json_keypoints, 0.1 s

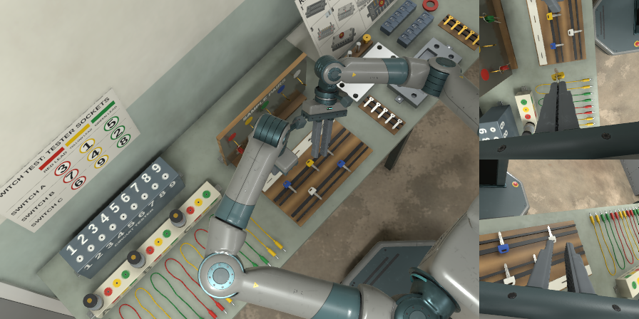R 550 -11 156, -40 56 -73, 43 81 39, 20. L 569 158 323, 0 0 -100, -100 0 0, 1. Base. Camera 185 508 1813, 30 -19 -94, -71 -70 -8
{"right": {"points": [597.1, -78.1, 243.3, 541.2, -27.3, 148.0, 558.2, 5.2, 163.6]}, "left": {"points": [568.7, 158.4, 443.3, 558.1, 158.3, 323.3, 579.2, 158.3, 323.2]}, "base": [0.0, 0.0, 0.000]}

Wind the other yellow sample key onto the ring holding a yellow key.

{"right": {"points": [581.9, -49.9, 228.4, 545.6, -28.8, 114.2, 555.0, 8.4, 125.1]}, "left": {"points": [568.7, 158.6, 443.3, 558.6, 158.6, 323.3, 578.7, 158.5, 323.3]}}
